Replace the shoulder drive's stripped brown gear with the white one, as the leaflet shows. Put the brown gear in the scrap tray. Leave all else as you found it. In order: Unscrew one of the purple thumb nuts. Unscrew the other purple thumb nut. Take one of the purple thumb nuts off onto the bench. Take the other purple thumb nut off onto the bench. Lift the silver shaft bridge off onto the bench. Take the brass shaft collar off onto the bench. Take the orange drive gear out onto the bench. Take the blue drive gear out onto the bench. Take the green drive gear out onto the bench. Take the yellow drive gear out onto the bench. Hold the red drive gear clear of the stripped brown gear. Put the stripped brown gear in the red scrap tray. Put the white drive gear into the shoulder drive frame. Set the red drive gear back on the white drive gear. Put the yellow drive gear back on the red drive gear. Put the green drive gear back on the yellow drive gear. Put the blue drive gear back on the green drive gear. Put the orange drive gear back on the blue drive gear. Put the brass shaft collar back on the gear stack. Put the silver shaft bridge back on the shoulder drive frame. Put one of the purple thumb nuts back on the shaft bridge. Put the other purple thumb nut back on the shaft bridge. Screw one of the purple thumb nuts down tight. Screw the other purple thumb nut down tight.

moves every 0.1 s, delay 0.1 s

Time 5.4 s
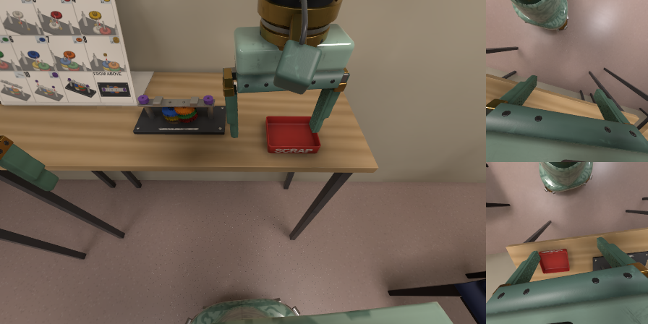C555 R513552298500600500400500492110e585502295 L421558277500600499400500492110e381484220

hold
B501501500
R500500499 B503503499
L500500500 B506507498
B510510497
B513513496
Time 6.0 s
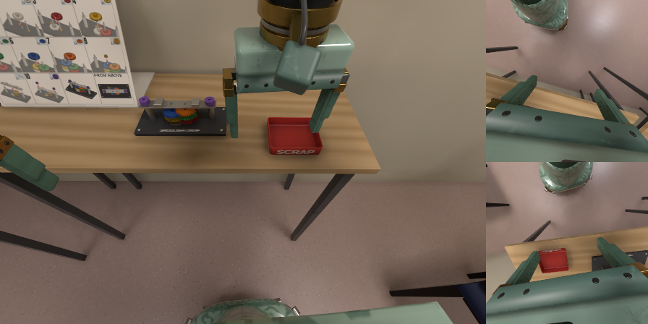C555 R513552298500600500400500492110e585502295 L421558277500600499400500492110e381484219

B516516495
R500499500 B518518493
B520520493
B522523493
B524525492
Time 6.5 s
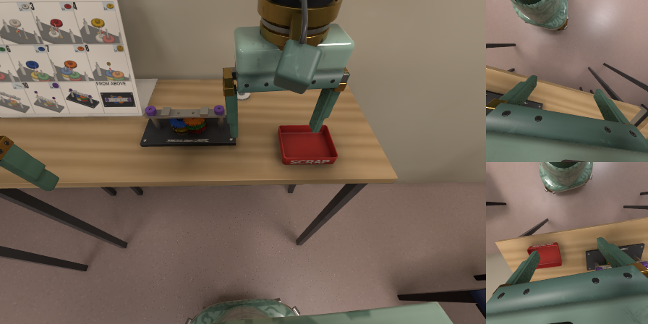C555 R513552298500600500400500492110e586502295 L421558277500600499400500492110e382484218

B525525492
B526526491
B526526491
B526526492
B525526492
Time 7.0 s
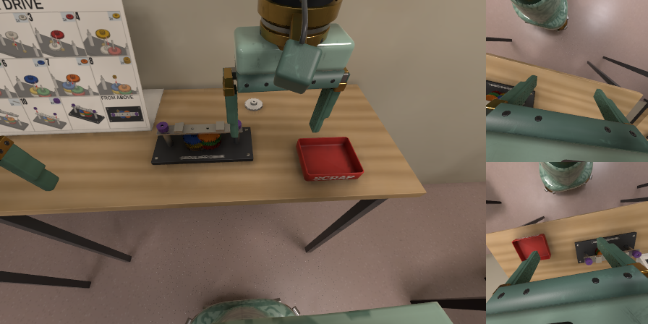C555 R513552298500600500400500492110e585502295 L421558277500600499400500492110e381484220

B524525492
B523523492
B521521493
B519519494
B516517495
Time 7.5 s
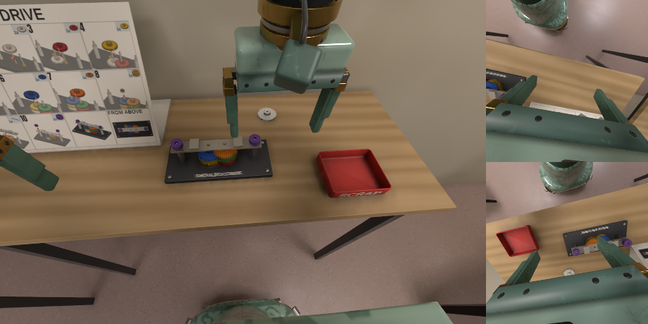C555 R513552298500600500400500492110e585502295 L421558277500600499400500492110e381484220

B513514496
B511510496
B508507497
B504504499
hold
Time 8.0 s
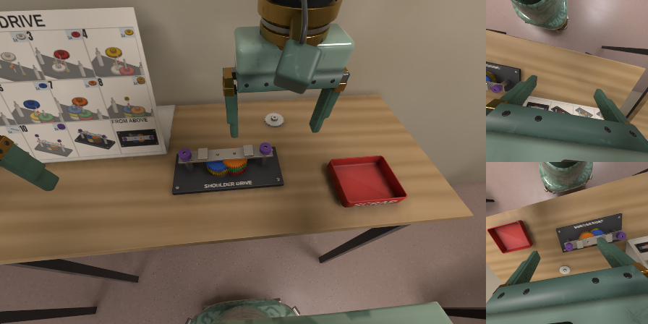C555 R513552298500600500400500492110e585502295 L421558277500600499400500492110e381484220

hold
hold
hold
hold
hold
R500500502500518500460 L492498504503504497460
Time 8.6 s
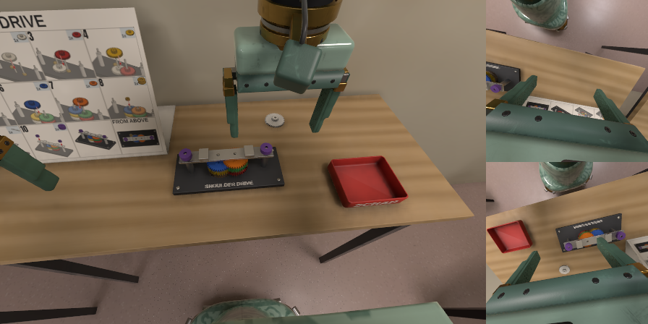C555 R513552298500600500400500492110e585502295 L421558277500600499400500492110e381484220

R500500504500537500460 L482497509506508494460
R500500507500547499460 L473497513509510491460
R500501509500552499461 L469497515511512490461
R500503510500554500500 L468497516513513492500
R501504511501554500500 L469496517514514493500
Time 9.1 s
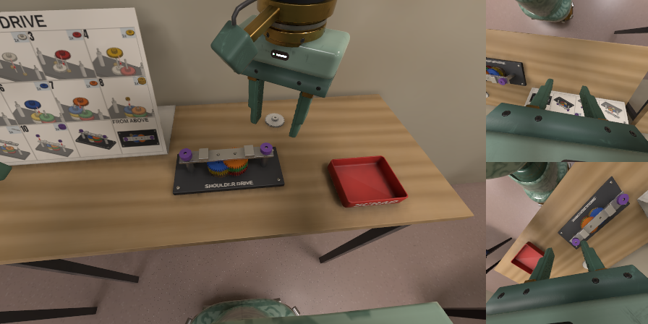C555 R513552302500600499423501564037e584504297 L409557283516598513402515510038e367509210

R501506511501554500500 L470496517514514494500
R501507509501554500500 L471496516515513495500
R501509508500555500500 L472496515517513496500
R501510507500555500500 L474495515518513498500
R500511506500554500500 L477495515518513499500
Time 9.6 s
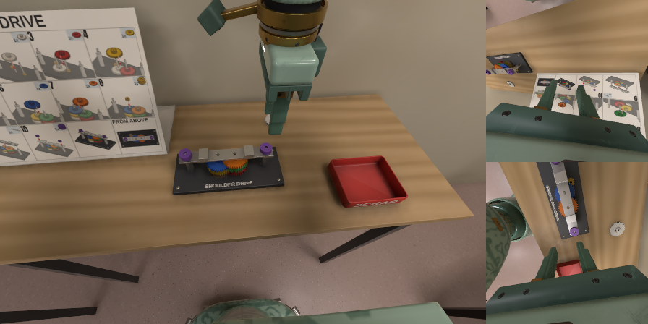C555 R514557308500600500527501596037e584510299 L392555294534587536411517543038e365519202

R500511505501554500500 L480495514519513500500
R500511504501554499500 L484495513520514502500
R501511503500554500500e499518505 L489495512521515504500
R501512503500554500500e499520505 L495495511521517507500
R501512502500554500500e499519504 L503496509522518510500
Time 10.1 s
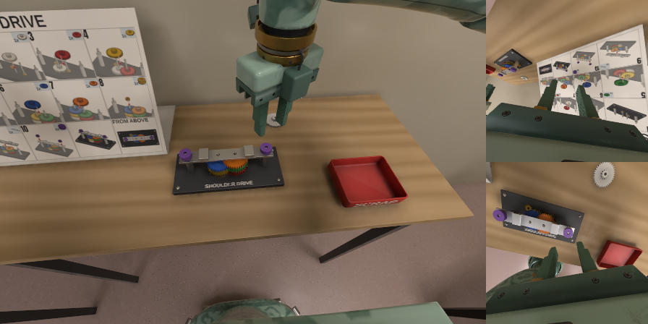C555 R514563310500600500594500535037e584519302 L384552300544572554426496567038e365524199

R500512501500554500500 L514497507523521514500
R500512501500554500500 L525498505523526518500
R500513501500554499500 L537501503523531523500
R500512501500554499500 L546503501523535527500
R500512500500554500500 L551505498521538529500
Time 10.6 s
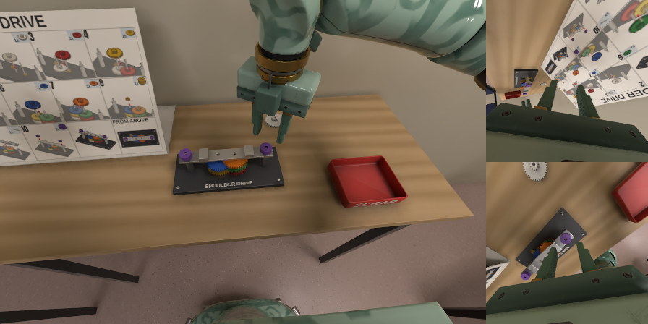C555 R514571312500600500571500430037e584530303 L400553304552563558484441579038e364528200

R500511499500554500500 L552506497518539530500
R500509500500554500500 L551507497516540529500
R500506500500551500500 L550507497515542528500
R500504499500534500500 L549507497514543527500
R501502499500515500500 L546508498513543526500
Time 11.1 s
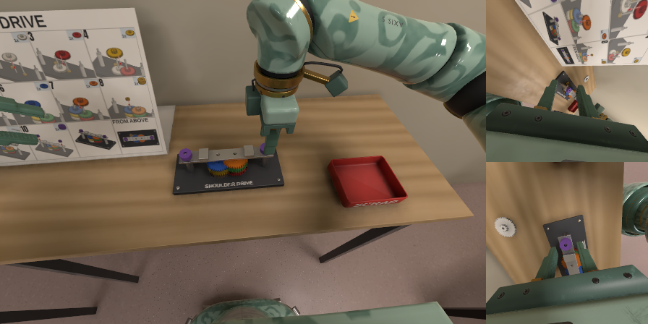C555 R514575312500600500492500400037e583539303 L426556302553575540563434541038e362533222

R501500500500505499500 L544509498511544525500e510507566
L544509498510545525500
L542508498509546524500
L540508498507546523500
L539508499506547522500
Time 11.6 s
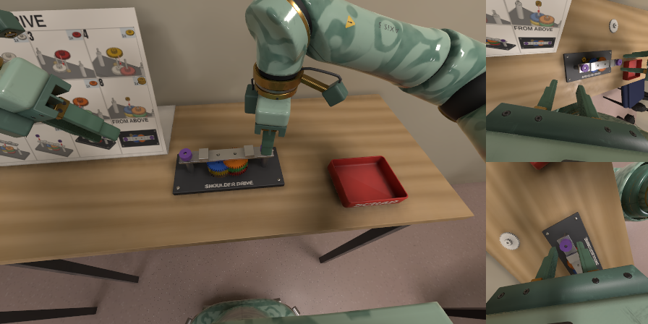C555 R514575312501600500484500401037e582539303 L449561301537591516587472458038e373535259

L538508500504547521500
L535507500502544520500
L530505500501539517500
L524504500500531513500
L517503500500523509500
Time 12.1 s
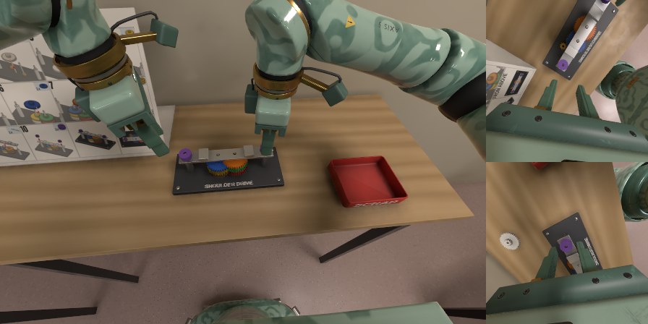C555 R514575312501600500484500401037e582539303 L468565301508600501531499405038e398530284

L510502499500514505500
L505500499500507503500
L502500499500503501500
hold
hold
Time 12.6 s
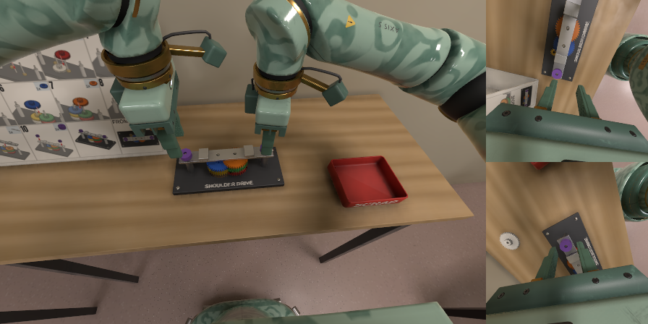C555 R514575312500600500484500401037e582539303 L472566301501600500512500401038e403529287

L500499500
L500499501500500500497
L499502506
R500499499500500501500 L497506511500499501500
L496516513
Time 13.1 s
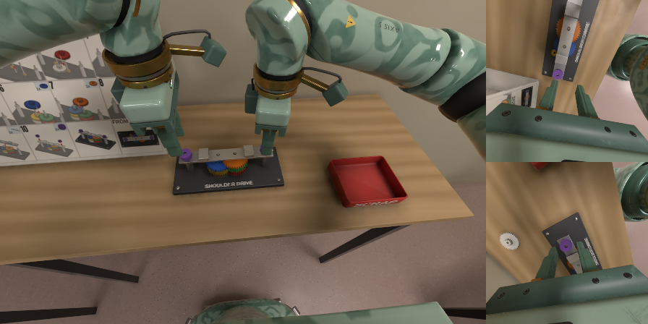C555 R514575312500600500484500401037e583539303 L472567303501600500512500401035e403530287

R500501500500500500497 L497526512
R499505501 L498528507
R499509502 L499524503
R500511501 L499517500
R500510500 L500511499
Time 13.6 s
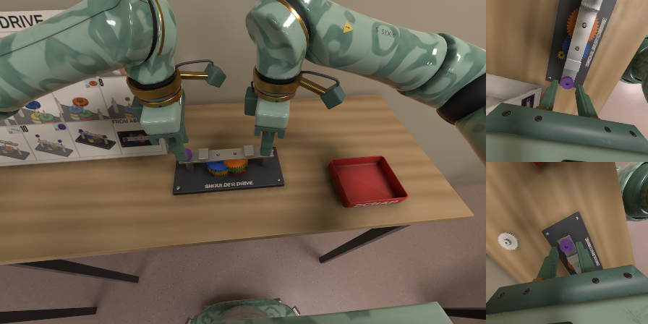C555 R514578312500600500484500401034e583541303 L470580308500600500513500401035e403541287

R500506500 L500507499
R500503499 L500504499
R500501499
hold
R500500499500500500481 L500499500500500500481
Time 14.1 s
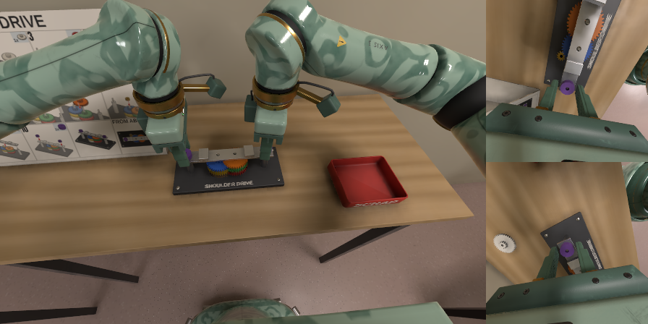C555 R513581312500600500484500401034e583543303 L470583308500600500513500401035e403543287

hold
hold
hold
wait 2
R500499500501476500500e501497500 L500499500500475500500
R500499500501451500500 L501499500500450500500
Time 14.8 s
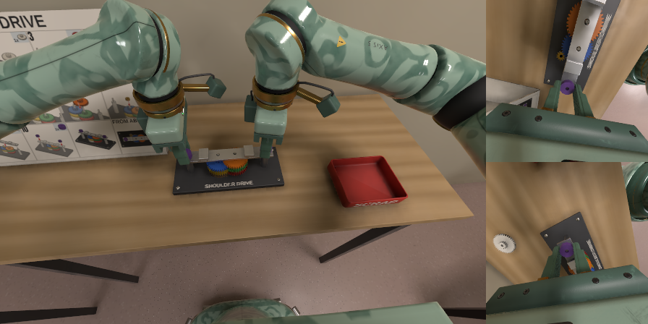C555 R514581312500600500488500401024e583542303 L470582308500600500517500402025e402541287

R500499500501442500500 L501499500500441500500
R500499500500441501500 L500499500501441500500
R500499500500441501500 L500499501501441500500
R501500501501442500500 L500499501500441500500
R500500501501441500490 L500499501500441500500
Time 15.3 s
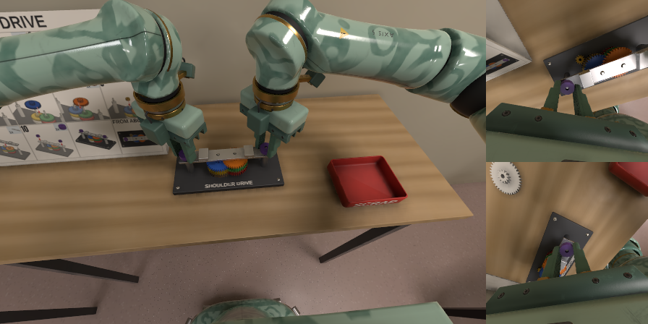C555 R513581312500600499583500445023e584534303 L470583307500600500596500471025e401529287

R500500501501441500500 L499499502501441500500
R500500501501442500500 L499499502501441500500
R500500501501442500500 L499499502501441500500
R500500501500441500500 L498499501501440499500
R500500501500441500500 L498499501501440499500
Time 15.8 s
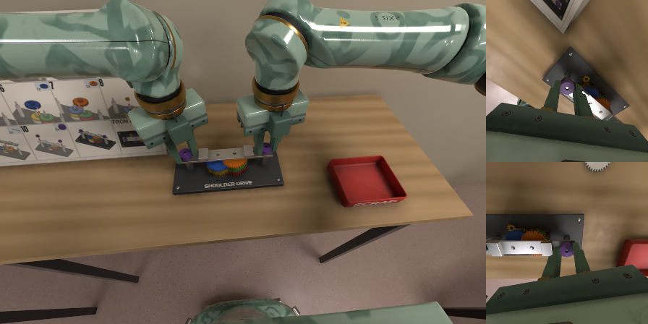C555 R513581312500600500580500560023e584526303 L471583308500600500559500581025e402518285

R500500501500442500500 L498499501500441500500
R500500501500446501500 L498499501500445500500
R500500501500466501500 L497499500500466500500
R499500500500488500500 L497499500500488500500
hold
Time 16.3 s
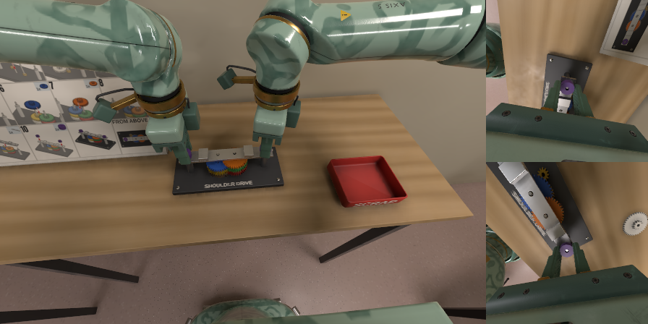C555 R513581312500600500517500599023e584521302 L471582308501600500488500599025e403511284

hold
R500497500500526500510e501507501 L498496500500525501510
R500494499500550500500 L499493499500550501508
R500494499500558500500 L501494499500558501500
R500498499500559499500 L501498498500558501500
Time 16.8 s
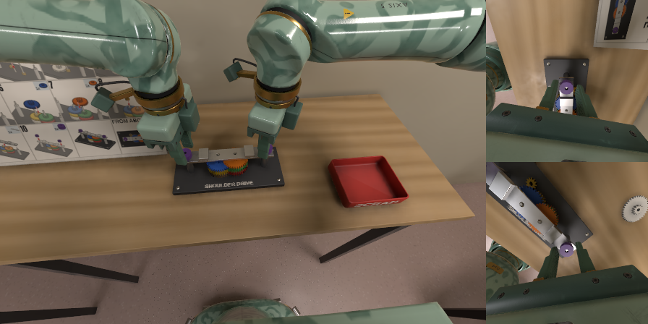C555 R514579312499600500569500572033e585524302 L471580308500600500546500589033e403515285

R500500500500559499500 L500500499500558501500
R499500500500559500500 L499501500500559500500
R499500499500558500500 L499500499500558500500
R500499499500558500500 L500500499501558500500
R500499499500558500500 L500500499501558501500
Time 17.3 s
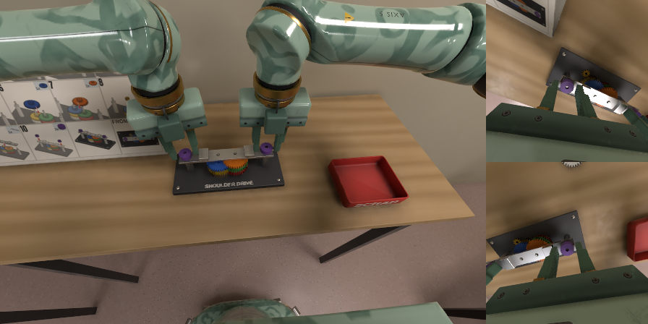C555 R513579312500600500598500480033e584531303 L471580307500600500600500509033e401527286

R500500500500559500500 L499500499500559501500
R500503500500558500500e498520500 L500500500500558500500
R500506499500558499500 L500501500500558500500
R500504499499558500500 L500503499500558501500
R500501500500554500500 L500506500500554501500
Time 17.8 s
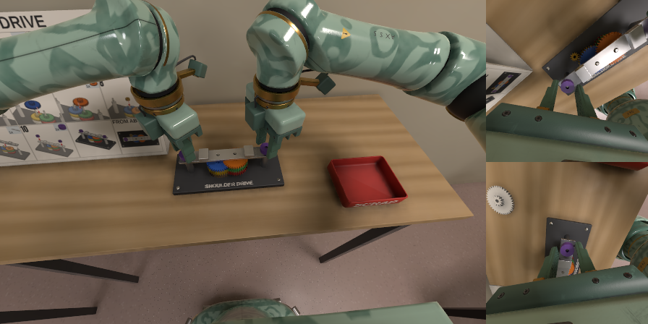C555 R514581312500600500524500403033e583541303 L470581308500600500551500414033e402539287

R500500500500534500500 L500504500500533500500
R500500499500507500482 L500501499500507500482
R500499499500477500500 L500499499500477500500
R500499499500453500500 L500499499500453500500
R500499500500443500500 L500499499500443500500e497482500
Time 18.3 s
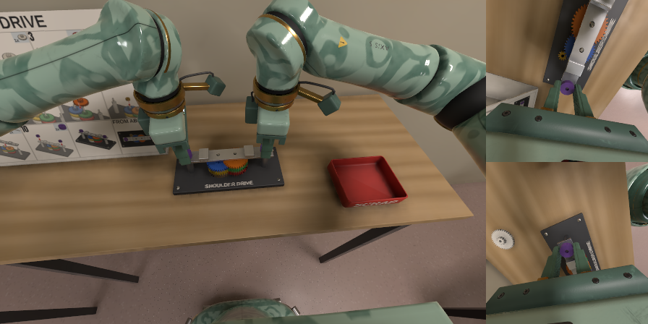C555 R514581312500600500520500402024e583540303 L470583308500600500547500412025e402539287

R500499500501441500500 L501499500500441500500
R500499500501441500500 L501499500501441500500
R500499500501441500500 L501499500501441500500
R500499499500441500500 L501499500500442500500
R500499499500442500500 L501499500500442499500
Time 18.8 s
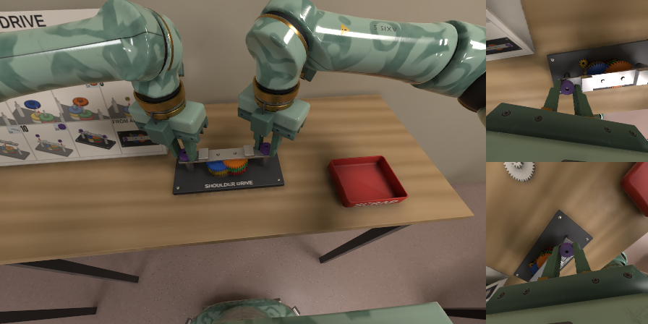C555 R514581312500600500594500465024e584531303 L471582307500600500600500494025e401528286

R500500499500442500500 L501499500501442499500
R500500499500442500500 L501499501501442500500
R500500500500441501500 L501499501500441499500
R500500499500441501500 L501499501500441499500
R500500499500442500500 L500499501500442499500
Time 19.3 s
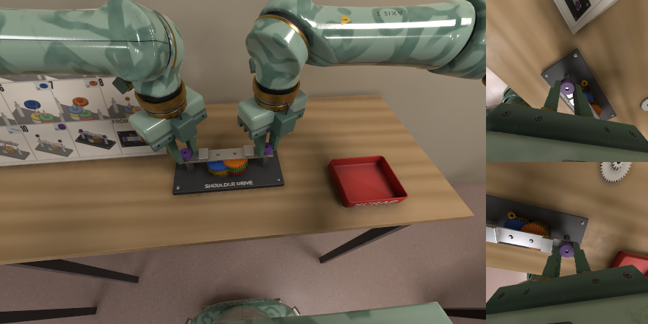C555 R514581312500600500565500576024e585524302 L471582308500600500539500592025e403516285

R501500499500445500500 L500499501501446499500
R501500499500466500500 L500499501501466500500
R500499499500493500510 L500498500501492500510
R500497499500523500509 L500496500501523500508
R500494499500547500500e501510501 L500494499500548501500
